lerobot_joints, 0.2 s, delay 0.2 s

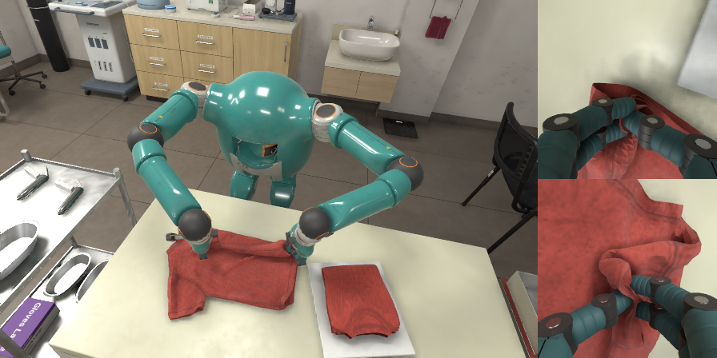R joints 126 33 -95 61 -59 102 30, 515 -54 793, -44 -16 -88, -81 -35 47, 0, tips 0 -4 142, 12 8 145, -12 7 144. L joints 107 73 -73 98 -66 91 78, 471 207 791, -34 -16 -93, 81 45 -37, 0, tips 0 5 141, 12 -1 143, -12 -6 144. Torso joints 320. Base. Camera 1054 224 1545, -75 -14 -64, -22 97 5
{"right_j1.pos": 126.3, "right_j2.pos": 32.8, "right_j3.pos": -94.9, "right_j4.pos": 61.3, "right_j5.pos": -59.4, "right_j6.pos": 101.7, "right_j7.pos": 30.0, "right_grip.pos": 0, "right_thumb_x.pos": 0.0, "right_thumb_y.pos": -4.2, "right_thumb_z.pos": 141.5, "right_index_x.pos": 11.5, "right_index_y.pos": 7.7, "right_index_z.pos": 144.7, "right_middle_x.pos": -11.5, "right_middle_y.pos": 6.9, "right_middle_z.pos": 144.3, "left_j1.pos": 106.7, "left_j2.pos": 72.8, "left_j3.pos": -73.2, "left_j4.pos": 98.3, "left_j5.pos": -66.2, "left_j6.pos": 90.7, "left_j7.pos": 78.4, "left_grip.pos": 0, "left_thumb_x.pos": 0.0, "left_thumb_y.pos": 4.9, "left_thumb_z.pos": 141.1, "left_index_x.pos": 11.5, "left_index_y.pos": -0.7, "left_index_z.pos": 142.7, "left_middle_x.pos": -11.5, "left_middle_y.pos": -5.8, "left_middle_z.pos": 144.1, "t1.pos": 320.1, "forward.pos": 0.0, "left.pos": 0.0, "turn_left.pos": 0.0}

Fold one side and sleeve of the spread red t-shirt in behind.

{"right_j1.pos": 126.1, "right_j2.pos": 32.0, "right_j3.pos": -94.9, "right_j4.pos": 59.6, "right_j5.pos": -59.6, "right_j6.pos": 102.0, "right_j7.pos": 29.2, "right_grip.pos": 0, "right_thumb_x.pos": 0.0, "right_thumb_y.pos": -3.5, "right_thumb_z.pos": 142.1, "right_index_x.pos": 11.5, "right_index_y.pos": 4.7, "right_index_z.pos": 144.2, "right_middle_x.pos": -11.5, "right_middle_y.pos": 5.0, "right_middle_z.pos": 144.0, "left_j1.pos": 106.8, "left_j2.pos": 72.5, "left_j3.pos": -73.2, "left_j4.pos": 97.6, "left_j5.pos": -66.3, "left_j6.pos": 91.0, "left_j7.pos": 78.0, "left_grip.pos": 0, "left_thumb_x.pos": 0.0, "left_thumb_y.pos": 4.1, "left_thumb_z.pos": 142.5, "left_index_x.pos": 11.5, "left_index_y.pos": -3.8, "left_index_z.pos": 144.1, "left_middle_x.pos": -11.5, "left_middle_y.pos": -4.0, "left_middle_z.pos": 144.5, "t1.pos": 320.1, "forward.pos": 0.0, "left.pos": 0.0, "turn_left.pos": 0.0}
